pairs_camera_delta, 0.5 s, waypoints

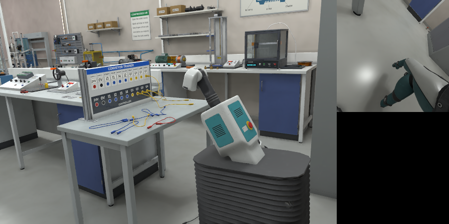R 521 684 1996, 5 98 21, 48 -21 85, 96, tips 15 -12 123, 24 104 125, 6 106 125, -10 40 66, -22 39 60. Base. Camera 1256, -6 -97 -25

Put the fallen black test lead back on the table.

position x=-100 y=+35 z=-49 rotation rx=-0.8 ry=+18.7 rz=+6.6 grip=-1 thumb thumb_x=+0 thumb_y=+0 thumb_z=+1 index index_x=+0 index_y=+2 index_z=+0 middle middle_x=+0 middle_y=+1 middle_z=+0 ring ring_x=+0 ring_y=+0 ring_z=+0 little little_x=+0 little_y=+0 little_z=+0 | base forward=+0 left=+0 turn_left=+0.0
